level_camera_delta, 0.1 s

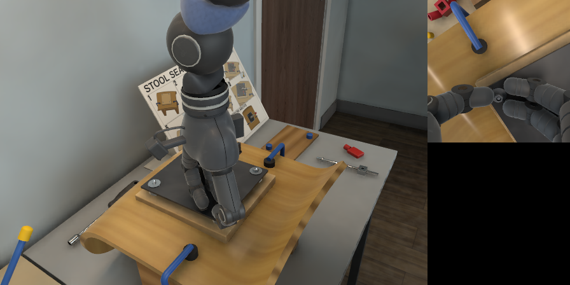R -23 393 420, 1 100 1, -39 0 92, 11, tips 0 -17 159, 15 15 160, -15 16 160. Base. Camera 625, -4 54 84, 100 7 0

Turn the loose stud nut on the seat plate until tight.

R500500501500500500499t500502500i500500500m500499500 B500500500
